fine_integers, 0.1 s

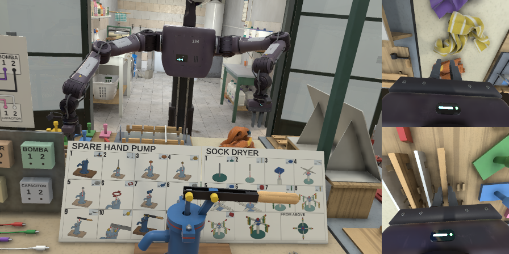R 520 -535 46, 0 -1 -100, -100 -1 0, 12. L 485 324 194, 0 0 -100, 0 -100 0, 21. Base. Camera 1864 -144 664, -94 10 -34, 8 99 8
51993,-53518,4631,22289,-22071,43,1160,48487,32371,19392,31410,59,-65,2121,0,0,0

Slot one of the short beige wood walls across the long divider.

52071,-53516,5009,22294,-22070,24,0,48534,32356,19378,31408,60,-71,2121,-13,4,0
